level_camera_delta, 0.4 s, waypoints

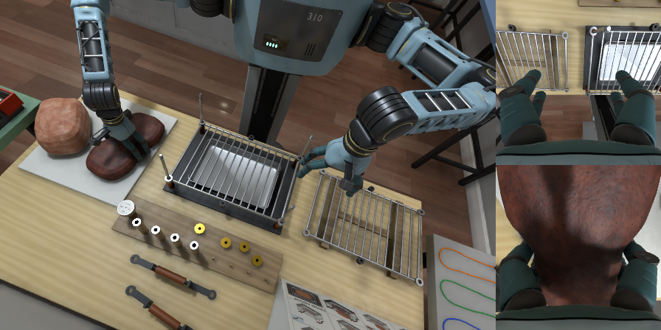R -302 717 449, 0 100 -1, -87 1 50, 112, tips 18 -64 130, 19 64 130, -19 65 130, -19 -65 130. L 253 491 258, -1 100 0, -94 -1 33, 105, tips 18 61 131, 19 -61 131, -19 -61 131, -19 61 131. Base. Camera 744, 11 87 49, 99 -13 0

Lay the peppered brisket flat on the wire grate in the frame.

R499501501500500500475t500534503i500452501m500452502r500547502 L499500500500501499499i500500500m500501500r500499500 B500500500
